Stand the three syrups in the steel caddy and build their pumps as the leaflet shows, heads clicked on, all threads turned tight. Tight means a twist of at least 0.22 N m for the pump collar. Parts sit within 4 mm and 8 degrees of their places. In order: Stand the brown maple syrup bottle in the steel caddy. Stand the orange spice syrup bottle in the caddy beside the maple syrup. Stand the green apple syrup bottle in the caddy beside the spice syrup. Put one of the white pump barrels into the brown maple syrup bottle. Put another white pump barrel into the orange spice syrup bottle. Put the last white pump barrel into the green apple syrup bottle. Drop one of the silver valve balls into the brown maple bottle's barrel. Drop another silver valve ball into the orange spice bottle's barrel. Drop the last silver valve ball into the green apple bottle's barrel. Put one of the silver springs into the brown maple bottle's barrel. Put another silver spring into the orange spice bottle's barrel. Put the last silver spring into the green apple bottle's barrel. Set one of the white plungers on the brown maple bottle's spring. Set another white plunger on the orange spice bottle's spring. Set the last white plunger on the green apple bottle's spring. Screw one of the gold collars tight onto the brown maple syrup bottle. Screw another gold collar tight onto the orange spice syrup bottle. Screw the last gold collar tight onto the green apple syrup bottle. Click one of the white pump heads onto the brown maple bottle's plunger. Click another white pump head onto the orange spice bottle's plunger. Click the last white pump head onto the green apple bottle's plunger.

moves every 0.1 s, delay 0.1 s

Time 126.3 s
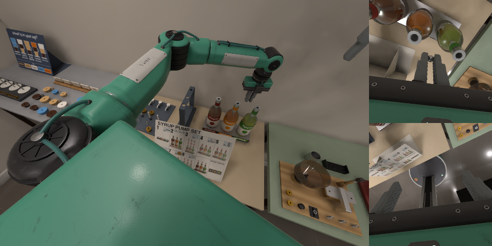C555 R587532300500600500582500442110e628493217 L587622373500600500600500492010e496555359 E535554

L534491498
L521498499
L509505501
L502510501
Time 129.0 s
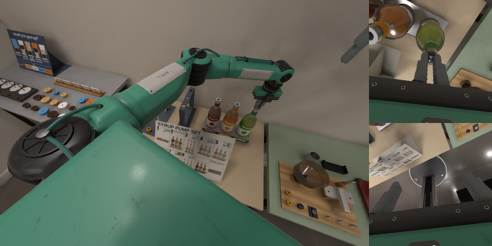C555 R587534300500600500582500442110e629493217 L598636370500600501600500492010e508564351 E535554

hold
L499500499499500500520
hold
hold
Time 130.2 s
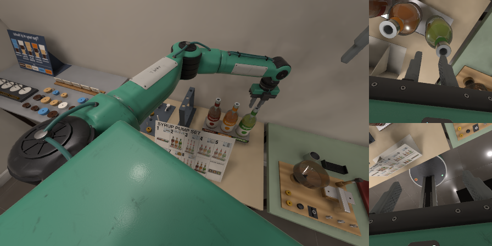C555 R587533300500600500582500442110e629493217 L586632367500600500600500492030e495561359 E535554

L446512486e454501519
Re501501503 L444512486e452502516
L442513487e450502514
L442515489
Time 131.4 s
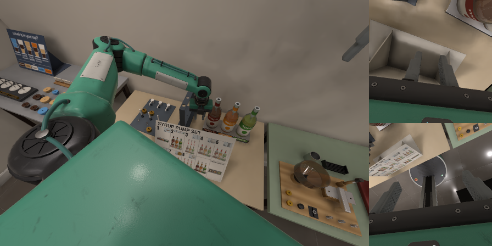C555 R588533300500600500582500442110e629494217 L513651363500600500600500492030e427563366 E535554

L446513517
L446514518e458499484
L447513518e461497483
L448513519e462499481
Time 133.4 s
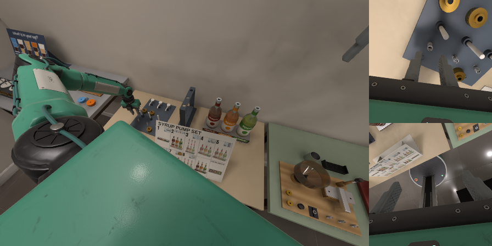C555 R588533300501600500582500442110e630494217 L411688399501600500600499492030e384565342 E535554

hold
hold
hold
hold
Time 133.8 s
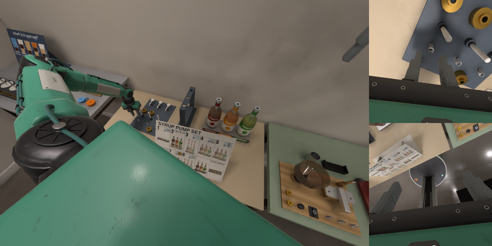C555 R588533300501600500582500442110e630494217 L411690399500600500600500492030e385566342 E535554

hold
hold
L502498499
L503498499
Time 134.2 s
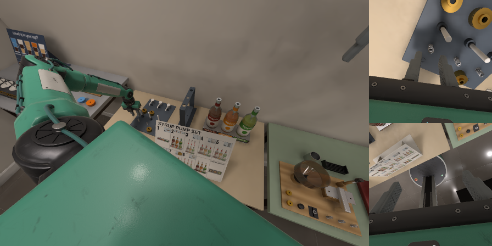C555 R588533300501600500582500442110e630494217 L411690399500600500600500492030e385566342 E535554

hold
hold
L500499498
L500503496
L500508495
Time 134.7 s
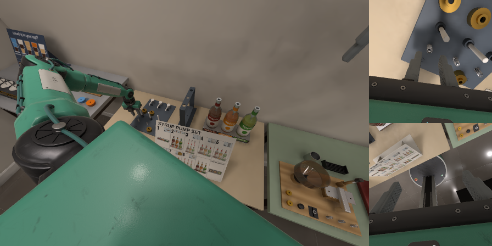C555 R588533300501600500582500442110e630494217 L412690399500600500600500492030e385566343 E535554

L500515496
L500519497
L501518498
L500514499
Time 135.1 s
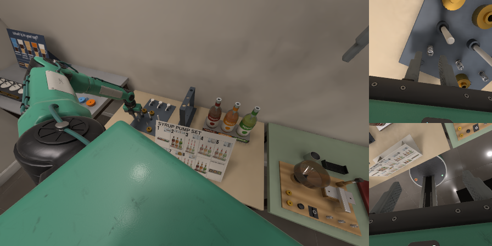C555 R588533300501600500582500442110e630494217 L412697398500600500600500492030e389570345 E535554

L500510499
L500507499
hold
hold
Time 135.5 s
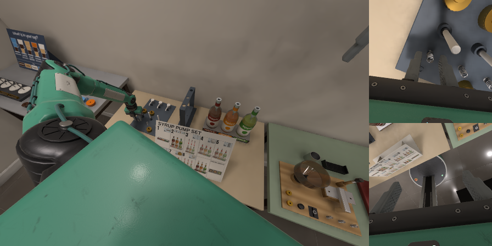C555 R588533300501600500582500442110e630494217 L412702398500600500600500492030e391573346 E535554

hold
L500499499500500500470
hold
hold
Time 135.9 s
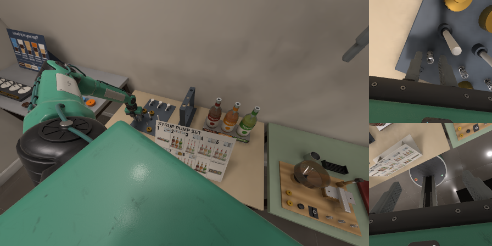C555 R588533300501600500582500442110e630494217 L412702398500600500600500492012e391573346 E535554

hold
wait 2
L501495499
L501488499
L501477499
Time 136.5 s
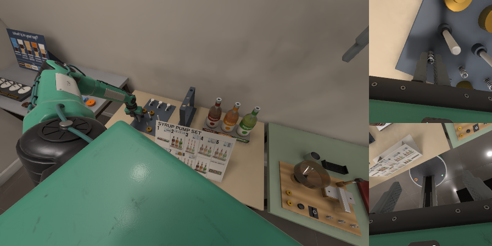C555 R588533300501600500582499442110e630494217 L412700398500600500600500492012e389571346 E535554

L501464498
L505452498
L513445497
L522446497
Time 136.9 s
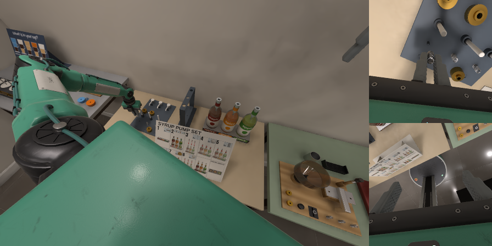C555 R588533300501600500582499442110e630494217 L415681398500600500600500492012e380563339 E535554

L532450497
L541457496
L548465495
L553472495e515498517
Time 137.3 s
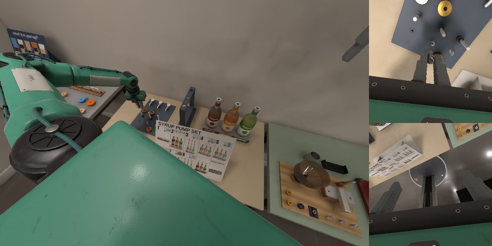C555 R588533300501600500582499442110e630494218 L432662397500600500600500492012e378560337 E535554

L556477495e521498522
L557479495
L556480494
L556480494
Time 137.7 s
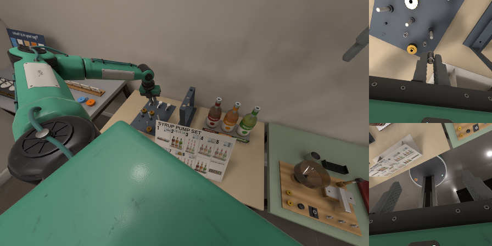C555 R588533300501600500582499442110e630494217 L456653395500600500600500492012e388559346 E535554

L557480494
L558480494e537495526
L557480494499501500500
L556480495
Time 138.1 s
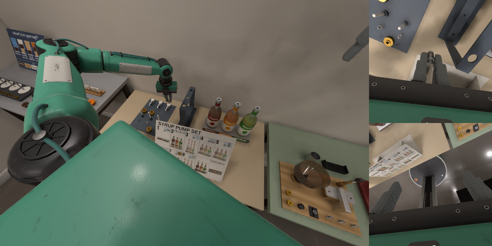C555 R588533300501600500582499442110e630494217 L481645394500600500600500492012e402558356 E535554

L557480495500500500500
L556480495
L556480494
L557480494e550494516
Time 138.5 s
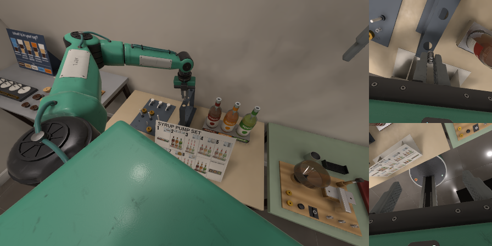C555 R588533300501600500582499442110e630493217 L506637392500600500600500492012e421557364 E535554

L557480494e552492513
L556480494e552493510
L557480494e553494507
L553481495
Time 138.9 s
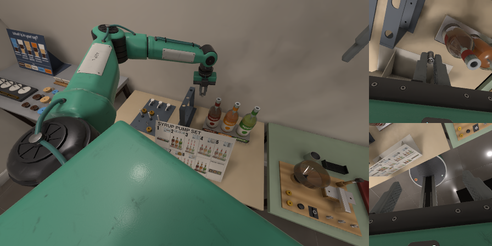C555 R587533300501600500582499442110e629493217 L531629390500600500600500492012e443553369 E535554

L547483496
L536486496
L524490497
L512495498
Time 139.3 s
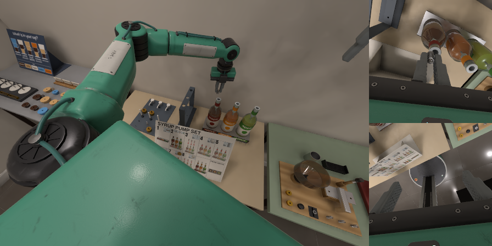C555 R587533300500600500582500442110e629493217 L547623389500600500600500492012e458552369 E535554

hold
hold
hold
hold
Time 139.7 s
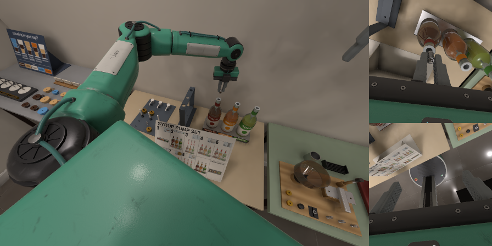C555 R587533300500600500582500442110e629493217 L549623389500600500600500492012e459552369 E535554

hold
hold
L498499499
hold
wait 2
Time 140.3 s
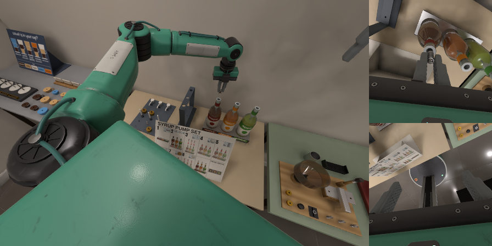C555 R587533300500600500582500442110e629493217 L548623389500600500600500492012e459552369 E535554

hold
L499503494
L498509490
L498514492
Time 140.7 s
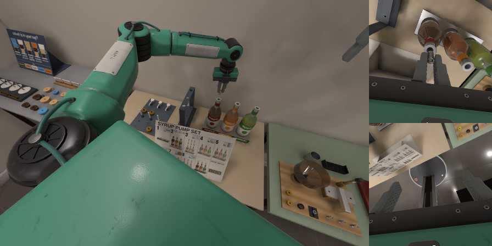C555 R587533300500600500582500442110e629493217 L548625387500600500600500492012e458553369 E535554

L499516496e506507500
L500513498e507506500
L500509499e505505500
L500508499
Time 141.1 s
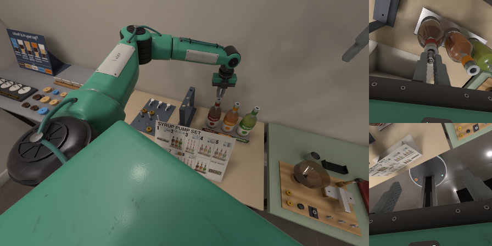C555 R587533300500600500582500442110e629493217 L548631387500600500600500492012e459555369 E535554

L499507499
L499507499
L499506499
hold
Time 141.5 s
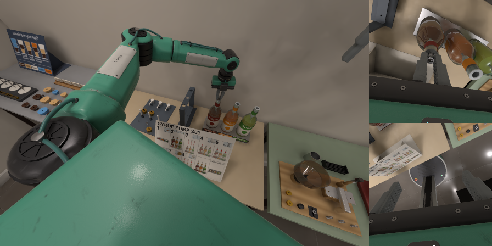C555 R587533300500600500582500442110e629494217 L548634387500600500600500492012e459557369 E535554

hold
hold
L499499499500500500518
hold
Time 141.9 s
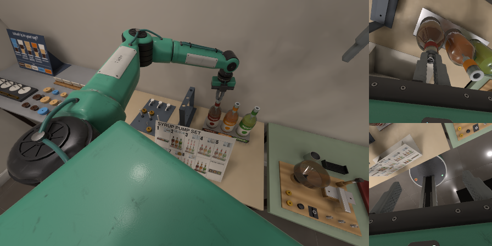C555 R587533300500600500582500442110e629494217 L548635387500600500600500492024e459557369 E535554

hold
hold
L500495499
L499489499
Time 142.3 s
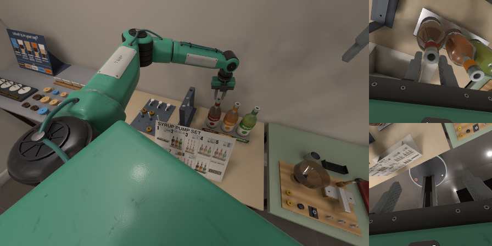C555 R587533300500600500582500442110e629494217 L548634387500600500600500492030e459557369 E535554

L494487499
L485489499
L473495500
L460504501e466500501
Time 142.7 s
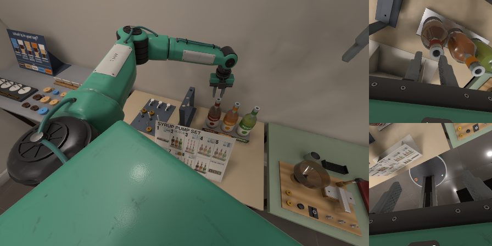C555 R587533300500600500582500442110e629493217 L541630387500600500600500492030e452555369 E535554

L451512501e459502499
L445515502e454504496
L444515502e453505493
L443514501e452504490
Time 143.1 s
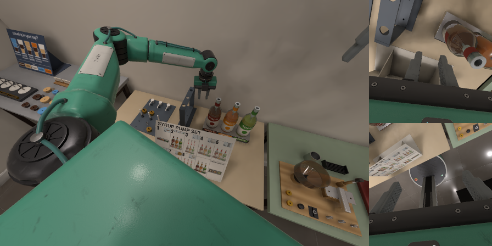C555 R587533300500600500582500442110e629493217 L519636388500600500600500492030e432556367 E535554

L444514501
L443516501
L444516501
L445514502
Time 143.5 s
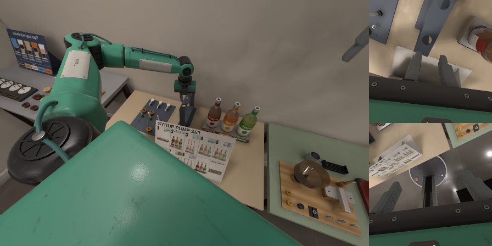C555 R588533300500600500582500442110e630494217 L494643389500600500600500492030e411558360 E535554

L444515502e461502480
L445515501e464501479
L444514501e466500478
L444514501
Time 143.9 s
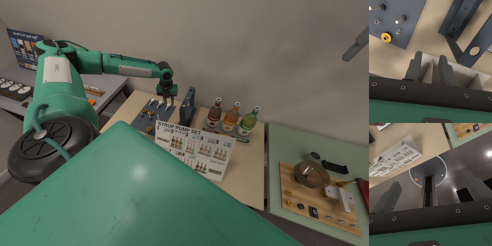C555 R588533300500600500582500442110e630494217 L470650390500600499600500492030e394559350 E535554

L445515502
L445518501
L448522501501500500500
L451528501
